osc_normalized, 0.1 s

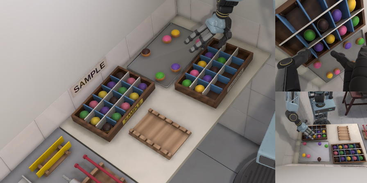R 558 -252 108, 17 18 -97, 67 70 25, 64, tips 0 -45 176, 30 123 159, 0 42 178, -30 124 157. Base. Camera 39 1065 1508, 39 -51 -77, -87 -48 -13

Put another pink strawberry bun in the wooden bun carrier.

[0.074, -0.063, 0.000, -0.028, 0.023, 0.097, 0.15, 0.000, 0.000, 0.000, 0.000, 0.000, 0.000, 0.000, 0.000, 0.000, 0.000, 0.000, 0.000, 0.000, 0.000, 0.000]
